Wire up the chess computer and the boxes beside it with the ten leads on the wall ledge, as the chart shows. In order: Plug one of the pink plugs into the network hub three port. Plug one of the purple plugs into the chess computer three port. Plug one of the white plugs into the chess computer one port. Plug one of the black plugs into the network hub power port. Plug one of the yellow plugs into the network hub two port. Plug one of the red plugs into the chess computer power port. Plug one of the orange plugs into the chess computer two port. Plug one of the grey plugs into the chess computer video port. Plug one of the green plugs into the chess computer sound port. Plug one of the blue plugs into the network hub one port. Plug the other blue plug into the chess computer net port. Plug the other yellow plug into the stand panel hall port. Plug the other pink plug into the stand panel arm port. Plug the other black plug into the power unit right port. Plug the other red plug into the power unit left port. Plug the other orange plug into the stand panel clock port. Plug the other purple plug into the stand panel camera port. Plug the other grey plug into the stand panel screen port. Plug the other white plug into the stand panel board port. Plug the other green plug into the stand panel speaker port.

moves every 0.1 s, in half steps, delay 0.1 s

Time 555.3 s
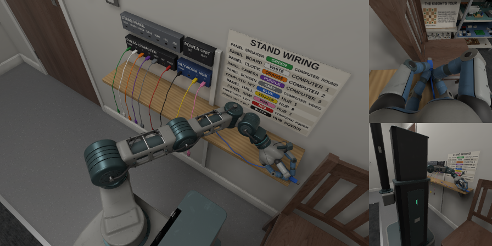C553 R604724358563560451423556470009t500486658i521500625m500514661r489500659e499679375

R520504486514500520500
R523506484516500523500
R523506481519500523500
R521504482519500523500
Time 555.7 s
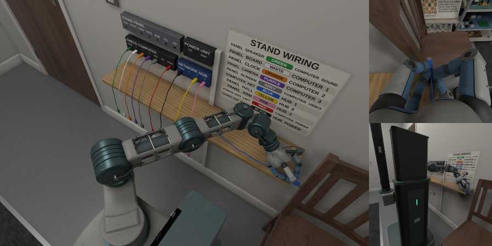C553 R608725355553574458415548476009t500486658i521500625m500514661r489500659e509674371

R518506485518500524500
R515508490516500523500
R512508493518500521500
R509508492518500521500
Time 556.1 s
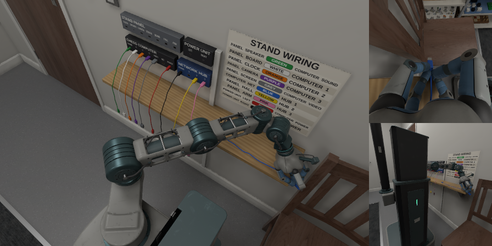C553 R611727352540586468408535482009t500486658i521500625m500514661r489500659e519670366

R511510491518498521500
R509510492518498521500
R508508494517500520500
R506506495513500515500m500494498
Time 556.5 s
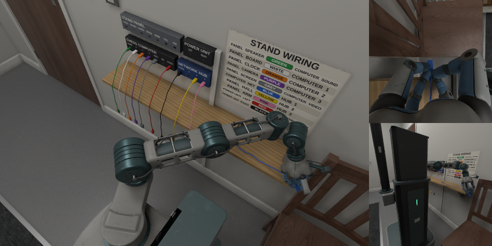C553 R613729351526595480404523485009t500486658i521500625m500514661r489500659e528668361

R505504496509500511500
hold
Rm500493498
R500500500
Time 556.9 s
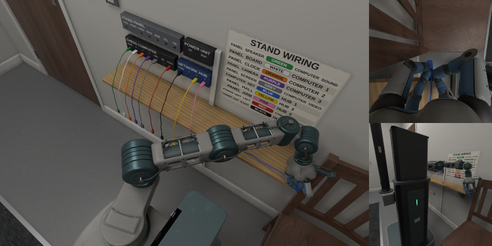C553 R614730351519597485402517486009t500486658i521500625m500514662r489500659e531668358

hold
R500500497501500502500
R499500498
R500500500
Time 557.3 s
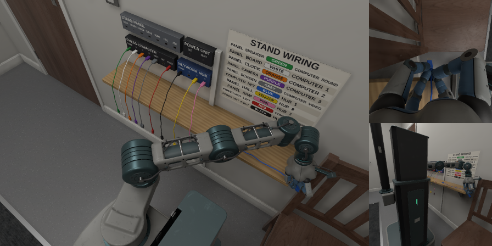C553 R614730350519597485402517486009t500486658i521500625m500514662r489500659e532668358

hold
hold
hold
hold
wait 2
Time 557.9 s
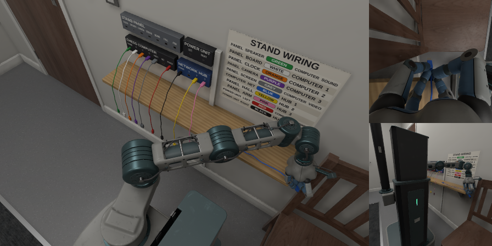C553 R614730351519597485402517486009t500486658i521500625m500514662r489500659e532668358

hold
hold
hold
hold
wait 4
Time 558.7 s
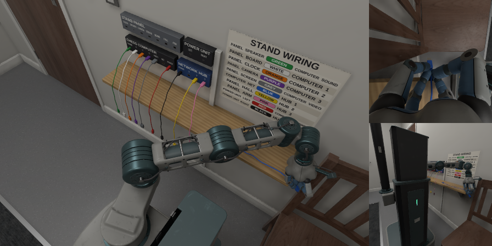C553 R614730351519597485402517486009t500486658i521500625m500514662r489500659e532668358

hold
hold
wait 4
R503498500504500505500
R504498502508500509500
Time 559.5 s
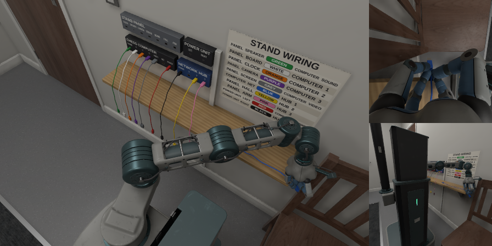C553 R614730351518597486402516486009t500486658i521500625m500514662r489500659e532668358

R507498502510500512500
R504498502510500512500
R503498500506500508500
hold
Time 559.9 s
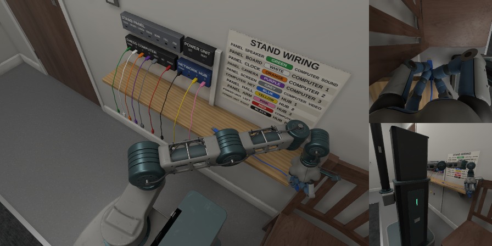C553 R615730351510599492401509487009t500486658i521500625m500514662r489500659e538668354

R500500500501500502500
R500500500
hold
Rm500504500r496500500
